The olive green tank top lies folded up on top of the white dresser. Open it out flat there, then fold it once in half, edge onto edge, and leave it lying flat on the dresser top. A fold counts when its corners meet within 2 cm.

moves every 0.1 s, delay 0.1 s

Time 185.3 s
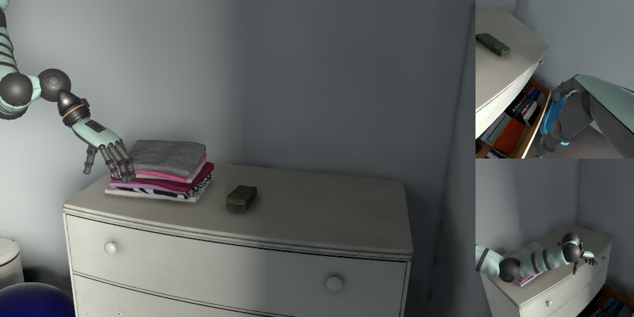C519 R420601515500600500596500472096t515488623i526605624m505606625r484606622l460602603e344569563

hold
B503504500
B511515500
B520526500
B525532500
B520529500
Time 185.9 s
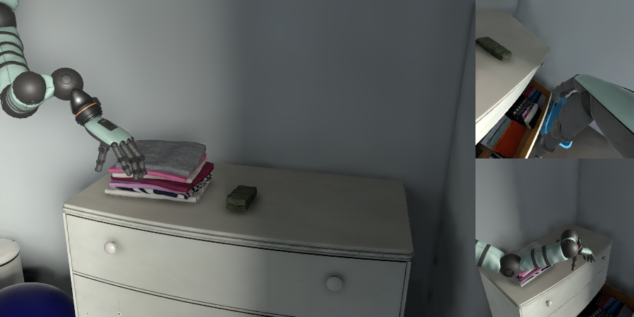C519 R428601521500600500596500472096t515488623i526605624m505606625r484606622l460602603e350569568

B509518500
hold
hold
hold
hold
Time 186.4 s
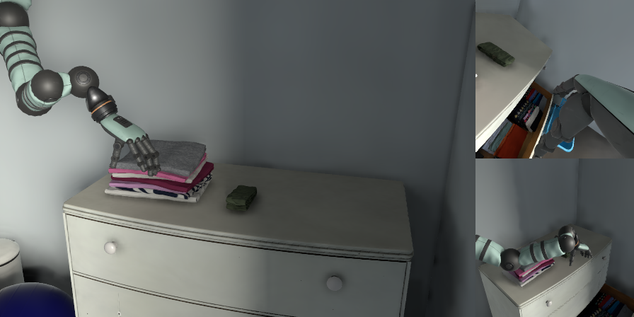C519 R434601526500600500596500472096t515488623i526605624m505606625r484606622l460602603e357569574

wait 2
Rm500499500
Rm500488501r501494501l500499500
Rm500457488r503467498l504482506
Rm500442464r505439474l510452499
Ri500499500m500456455r504445453l512439473
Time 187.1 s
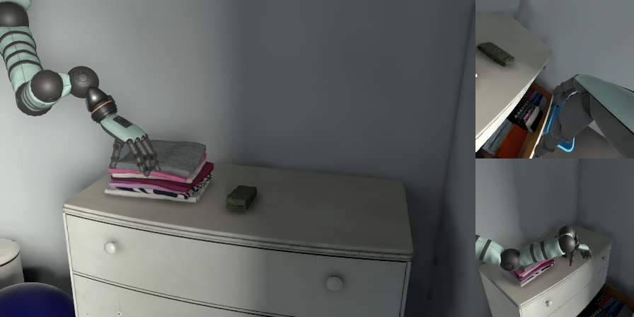C519 R434601526500600500596500472088t515488623i526605624m505576620r486584622l463591607e357569574

Rm500480465r502470450l508458454
Rl503484459
Rm500498493r500499488
Rm500500496r500500496l500500494
R509496503501500499500t500502501i500499501m500500497l500500498
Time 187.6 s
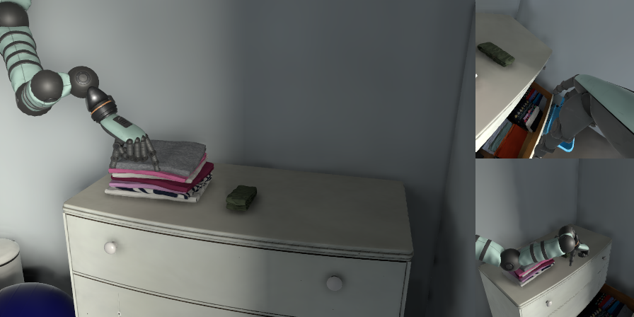C519 R434601526500600500596500472071t515488623i526604624m505543577r489540568l473537561e357569574

R527488509503500497500
R541482515504501495500t500503501i500496501
R544481517504501494500t500503501i500495501
R542481518504501494500t500511503i499487503m500500498r500500498l500500499
R542479519504501494500t500503500i500498500m500500499r500500499l500500499
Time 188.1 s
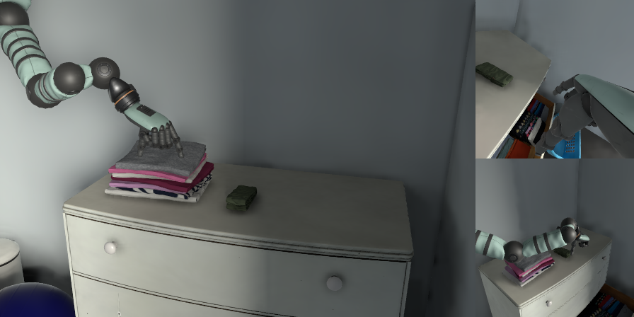C519 R451594533507600506595495471065t515491624i525599626m505543574r489540566l473537560e365564576

R542480521504501494500t500508502i500493501
R541480521504501494500t500496499i501506499m500500501r500500501l500500501
R541480522504501495500t500499499i500501499l500500501
R540479523504501495500t500499499i500501499
R539478525504501494500t500502499i500499499
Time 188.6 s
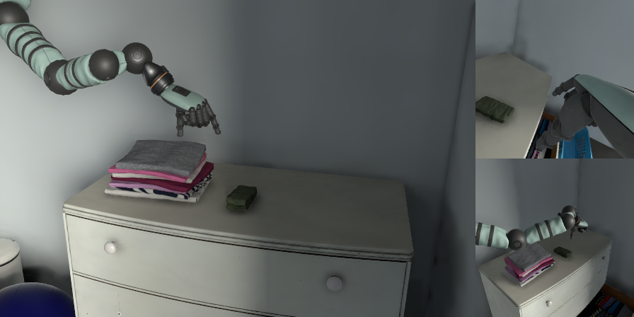C519 R475582545517597514594488468059t515496625i525596627m505543574r489540566l473537560e376555580

R538479525503502494500t500503499i500498499
R531483521503502496500t500504500i500497500
R514492511
R502498501500500499500t500513501i499488501m500500498r500500498l500500498
Rt500501500i500499500m500500501r500499500l500500499
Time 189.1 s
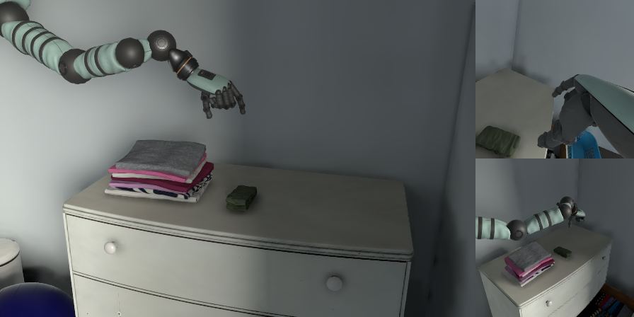C519 R490574554524595518592483465053t515501625i525593626m505543574r489540566l473537560e385548586

R500500500t500502500i500499500m500500501r500500501
R500501500t500495499i501505499m500500501r500500501l500500501
R500505500e500506500
R500512500e500512500
R500518500e500517500
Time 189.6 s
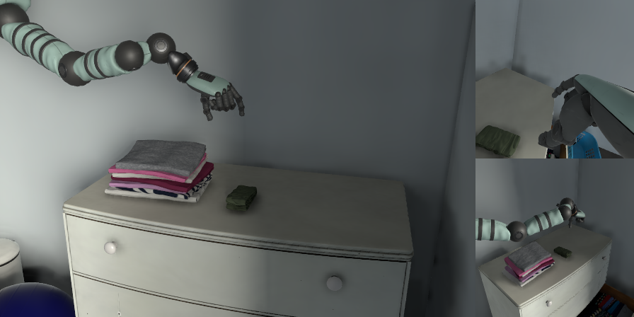C519 R490576554525595518592483466051t515502624i525591626m505543574r489540566l473537559e385550586

R500522500e500521501
R500525501e499524501
R500523500e500523501
R500521500e500521500
R500519500e500520500
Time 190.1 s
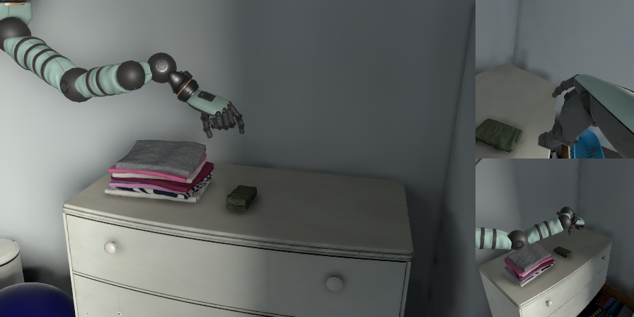C519 R490589555525595518592483466051t515501624i525592625m505543574r489540566l473537559e385561586

R500520500e500520500
R500520500e500520500
R500520500e500520500
R500519500e500520500
R500519500e500519500
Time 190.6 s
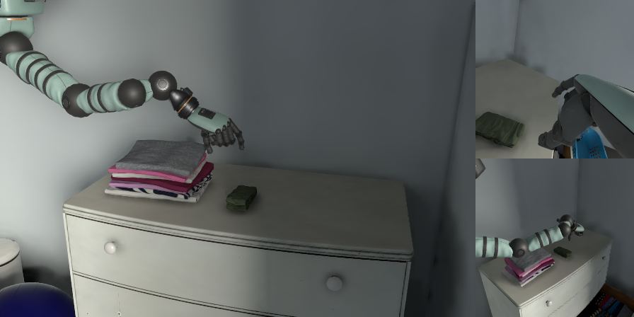C519 R490600555525595518592483466051t515501624i525592625m505543574r489540566l473537559e385573586

R500518500e500518500
R500518500e500518500
R500517500e500518500
R500518500e500518500
R500516500e500517499
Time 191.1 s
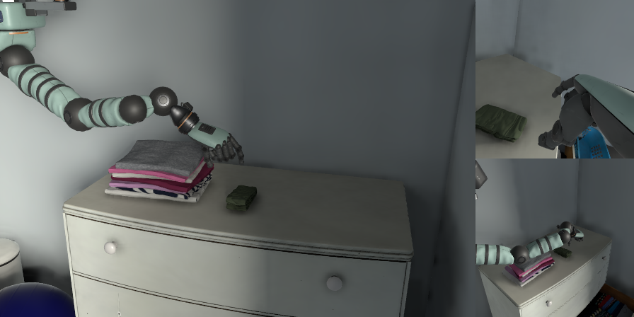C519 R490610555525595518592483466051t515501624i525592625m505543574r489540566l473537559e385583586

R500511500e501514499
R500504499
hold
hold
R500502501
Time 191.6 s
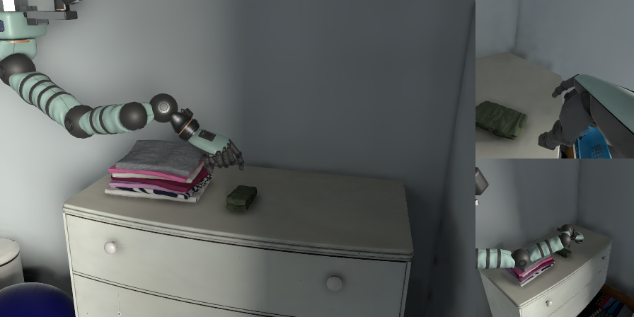C519 R490613554525595518592482466051t515501624i525592625m505543574r489540566l473537559e385588586

hold
R501502501
R506513507501500503500
R511526515501501506500i500499500
R514531519501501506500
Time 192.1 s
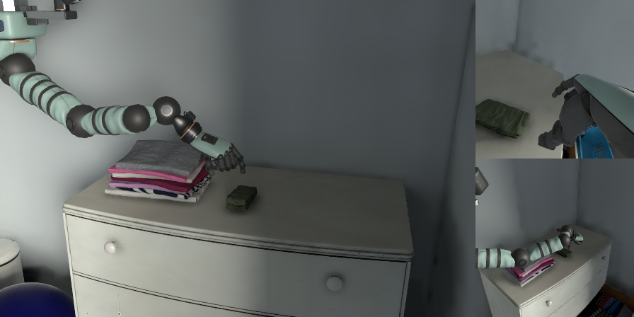C519 R492618557522596519593486465051t515501624i525592625m505543574r489540566l473537559e386588587

R514533519502501507500
R513530516502501507500
R512528515501501506500t500501500i500499500
R508525511
R505523508
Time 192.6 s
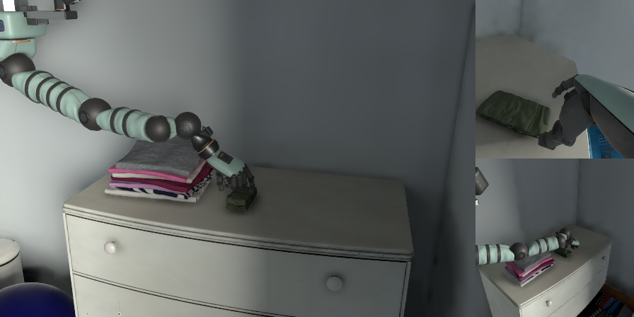C519 R498634566510597522593498464050t515502624i524590625m505543574r489540566l473537559e393585594

R503522505
R502520504
R501511502500500500500
hold
hold
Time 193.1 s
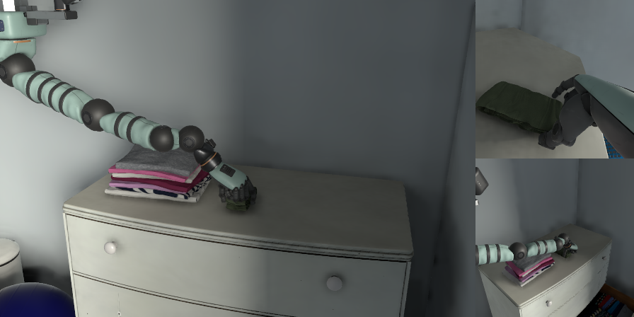C519 R499644568510597522593498464050t515502624i524590625m505543574r489540566l473537559e394586597

Rt500503500i500498500
R500501500t500506500i500494500
Rt500506500
Rt500506500i500494500
Rt500505500i500494500
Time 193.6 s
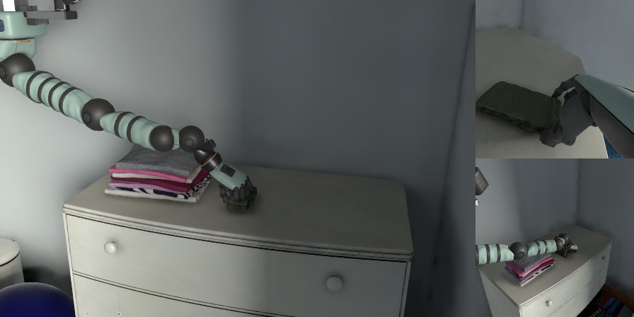C519 R499644568510597522593498464042t515507624i524585625m505543574r489540566l473537559e394586597

Rt500504500i500494500
Rt500504500i500495500
Ri500495500
Rt500503500i500495500
Rt500503500i500495500
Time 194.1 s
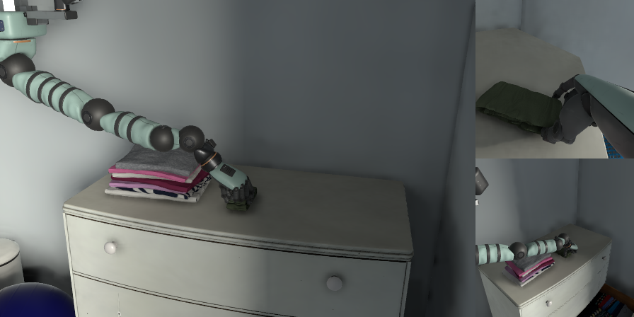C519 R499644568510597522593498464034t515512624i523578625m505543574r489540566l473537559e394586597

Rt500504500i500495500
Rt500504500i500495500
Rt500504500i500495500
Rt500504500i500495500
Rt499504500i499495500
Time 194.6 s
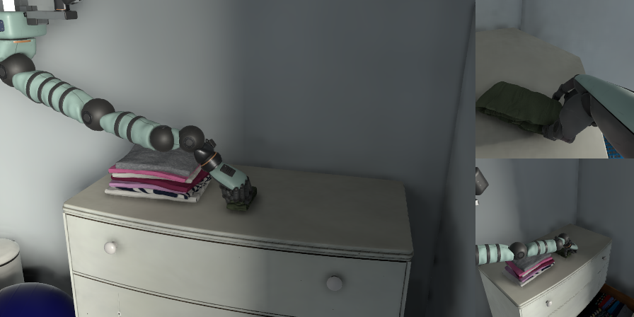C519 R499644568510597522593498464025t516517624i523570626m505543574r489540566l473537559e394586597

Rt499504500i499495500
Rt500504500i500495500
Rt500505500i499495500
Rt500505500i499494500
Rt500505500i499494500
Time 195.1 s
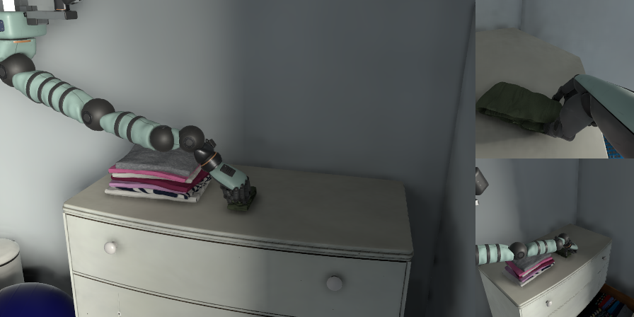C519 R499644568510597522593498464017t515522624i522564626m505543574r489540566l473537559e394586597

Rt500505500i499493500
Rt500505500i499493499
Rt500506500i499492499
Rt500506500i499493500
Rt500507500i499494500
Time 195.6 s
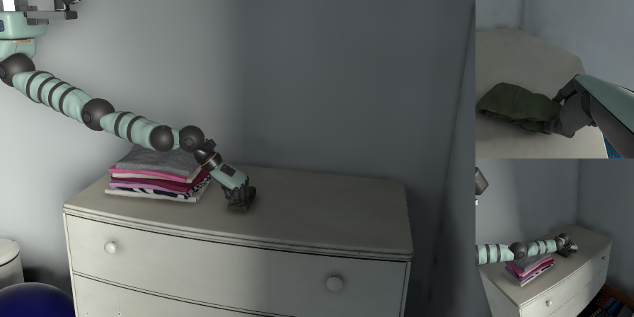C519 R499644568510597522593498464008t515527625i521555626m505543574r489540566l473537559e394586597

Rt500508499i499493498
Rt500505499i499495499
Rt501510498i499491497m500500499r500500499l500500499
Rt502515496i499487495m500500497r500500497l500500498
Rt502518495i499485494l500500497
Rm500500497r500500497
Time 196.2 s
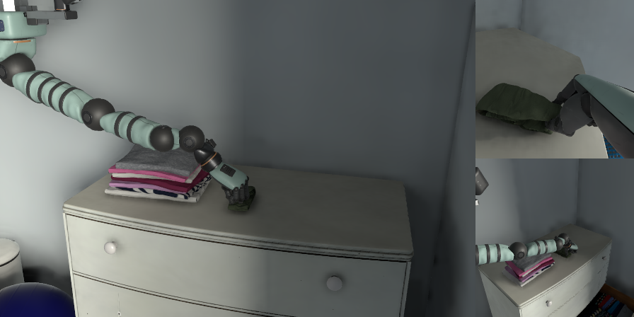C519 R499644568510597522593498464004t514528625i521551626m505543573r489540565l473538559e394586597

Rm500500497r500500497l500500498
Rm500500497l500500498
Rm500500497r500500497l500500498
Rm500500497r500500497l500500498
Rm500500497l500501498
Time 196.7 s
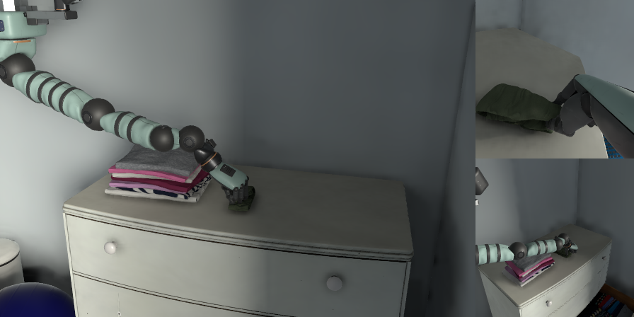C519 R499644568510597522593498464002t514529625i521549625m505544568r489540561l473538555e394586597

Rm500500497r500501498l500501498
R500499500t502515496i499489495m500500497r500501498l500501498
R501490503498500499500t501513497i499490496m500501498
R502479507495501499500t501512498i499492497r500501499l500501499
R501473509494501499500t501510498i499492497r500502500
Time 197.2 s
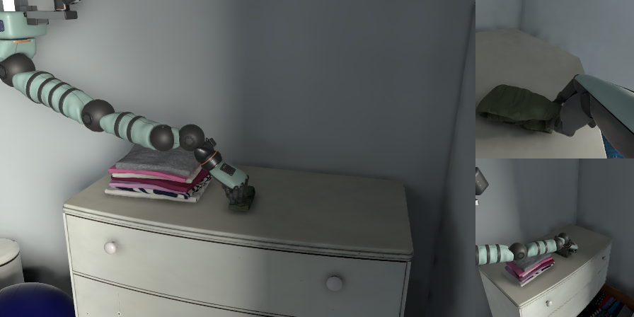C519 R499642568511597521593497463002t514530624i521550625m505544564r488541557l473539552e393588598

R501466508493501498500t501509498i499492497m500500501r500501501l500501500
R501460506493501496500m500500502l500500501
R501456505494500495500t502509498r500499502l500500502
R499454500495500494500m500500502
R496454496495500494500i500493497
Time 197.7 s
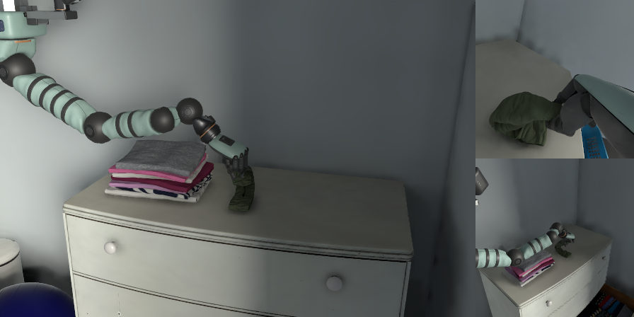C519 R500622572517598508592488463004t514529625i521551626m505544565r488542558l472539553e393597603

R492456491495501495500r500500501l500499501
R489457485495502495500m500500501
R487459480495502496500r500500501
R486461478495502496500
R486462475495502496500
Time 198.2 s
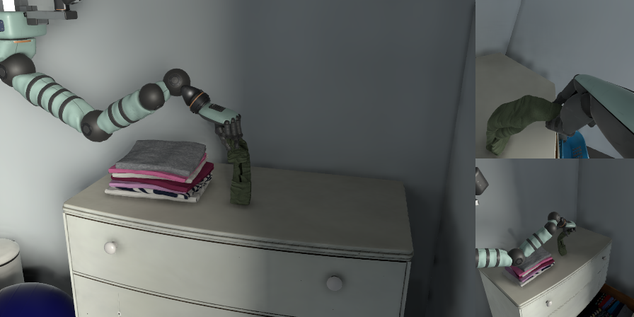C519 R496598566526596498589475462004t513529625i521550625m505544567r488542560l473539554e392594599

R486466471495502497500m500499501
R488468467495503498500
R489470465496503498500
R491475470496502498500
R495487483
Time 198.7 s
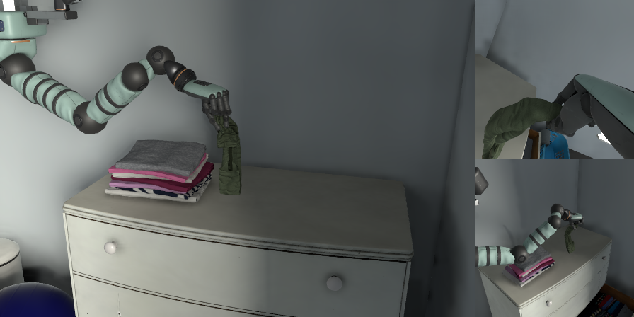C519 R489579549531594487586466461003t513529625i521550625m505543568r488542560l473538554e389585590

hold
Rl500500501
hold
hold
hold
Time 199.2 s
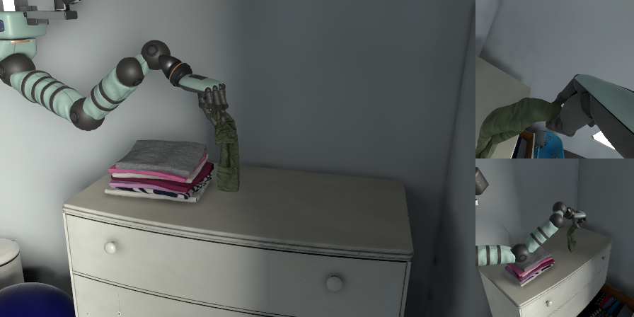C519 R487575544532594485585465461003t513529625i521550625m505543568r488542560l473538555e389583588

hold
hold
hold
hold
hold
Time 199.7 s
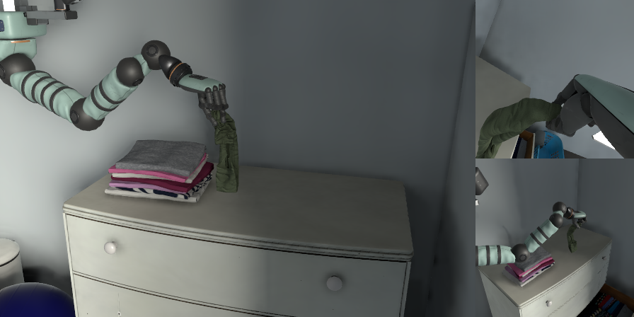C519 R487576544532594485585465461003t513529625i521550625m505543568r488542560l473539555e389583588

hold
hold
hold
hold
hold
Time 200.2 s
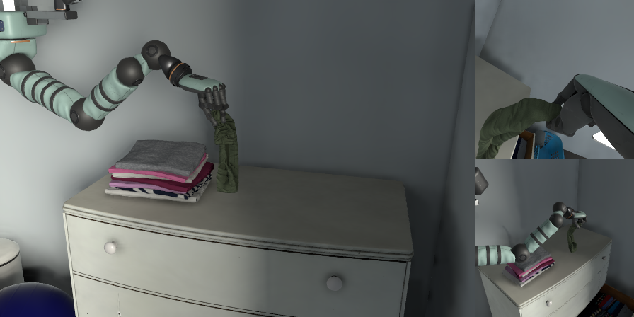C519 R487576544532594485585465461003t513529625i521550625m505543568r488542560l473539555e389583588

hold
hold
hold
hold
hold
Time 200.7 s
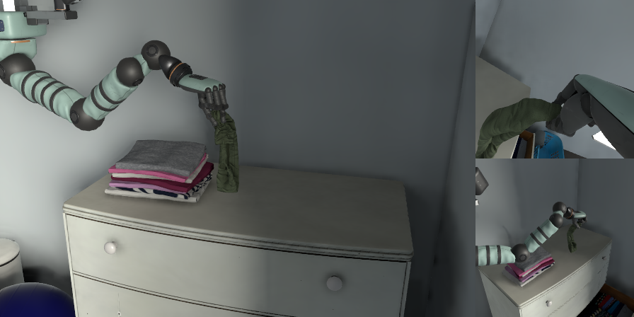C519 R487576544532594485585465461003t513529625i521550625m505543568r488542560l473539555e389583588

hold
hold
hold
R501504502498501500500t502509498
R502508505496502501500i499495498r500500501
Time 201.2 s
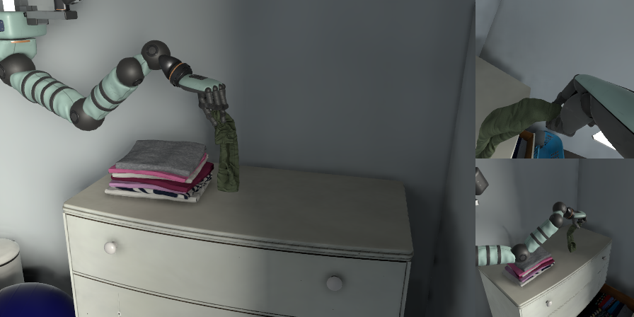C519 R487576544532594485585465461003t513529625i521550625m505543568r488542560l473539555e389583588

R503510508495502501500
R502510507495502501500m500500501
R501511507496502502500r500499501
R501511506495502502500t503509499
R500512506494502502500l500500501
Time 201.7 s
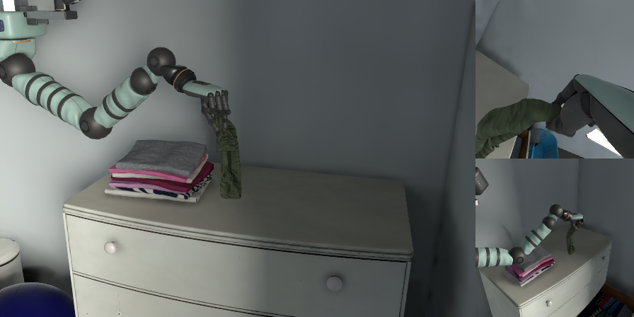C519 R489581547529593477585464461004t513528625i521550625m505543569r488541561l473539555e392593599

R500515507493503503500
R501516507492503504500
R502515507491503504500m500500501
R502514504490504505500
R502511502488506508500
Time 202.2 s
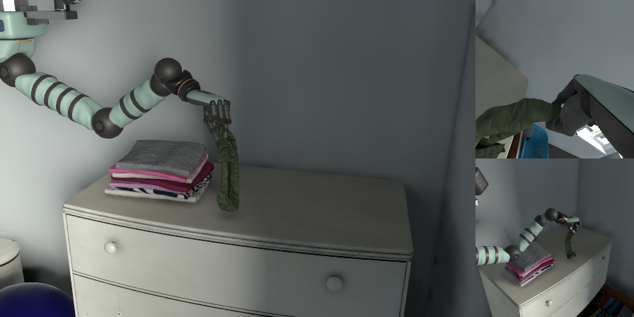C519 R489588551523591464585464462004t513528625i521550625m505543569r489541562l473539556e397596612

R500506498487506510500
R499502494486506510500
R498501490486506510500
R498500491487506510500t502511498
R498500491487506510500
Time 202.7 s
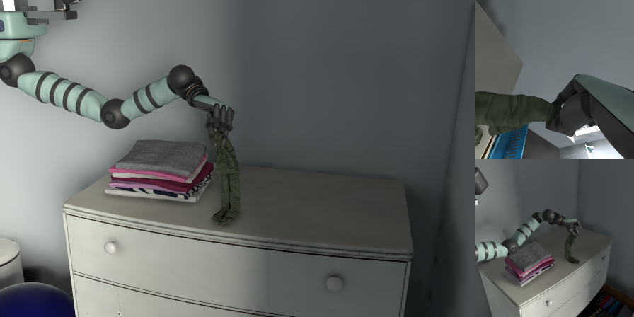C519 R488592548503581442587469461004t513527626i521549625m505543570r489541562l473539556e402590620

R499500492487506510500
R499500494490505507500i500495498
hold
hold
hold
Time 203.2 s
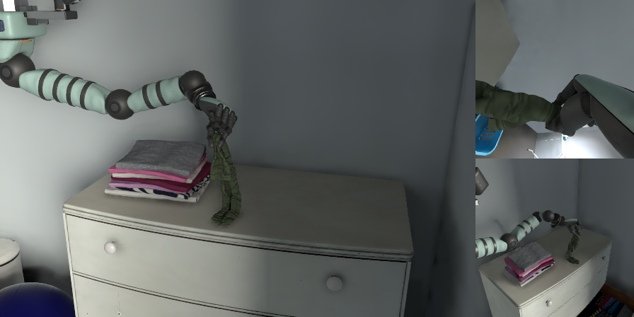C519 R486591544486569429587474458004t513527626i520548625m505543570r489541562l473539556e405583623

R500500500
hold
hold
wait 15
R504507516499499502500
R508513532498499504500
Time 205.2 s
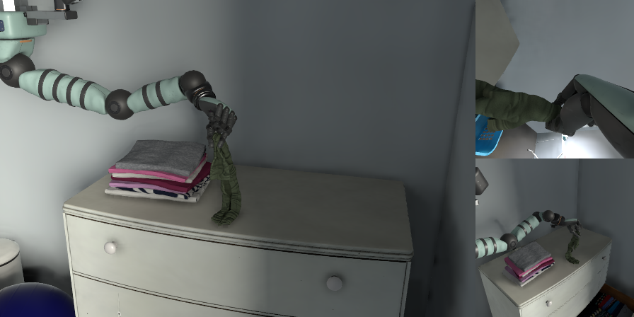C519 R486591544487569428587474458004t513527626i520548625m505543570r489541562l473539556e405584623

R510516540499498504500
R510516538499498504500
R509518537499499504500
R509517537499499503500
R508518536500498502500
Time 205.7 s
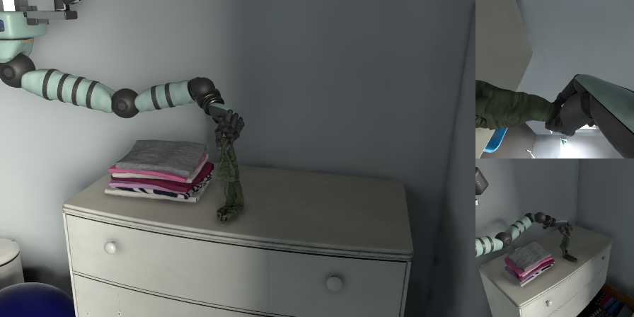C519 R492600565484566426590479462004t513527626i520548625m505543570r489541562l473539556e407585635

R507520536501498501500
R507521535502498501500
R508520535502498501500
R508521534502498501500
R508521534503497501500
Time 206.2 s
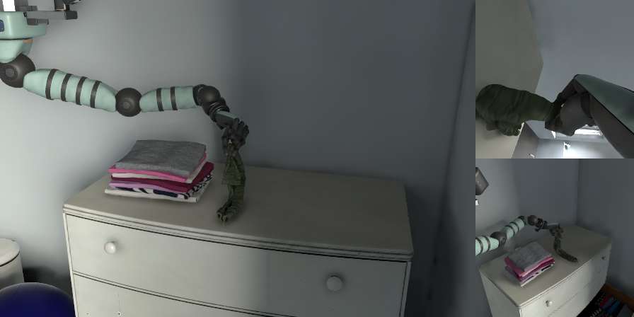C519 R496612585486567427592482465004t514527626i520548625m505543570r489541562l473539556e407586646

R508521534505496501500
R508522533508496501500
R507523531511496501500
R508523529512496501500
R508524527513496501500
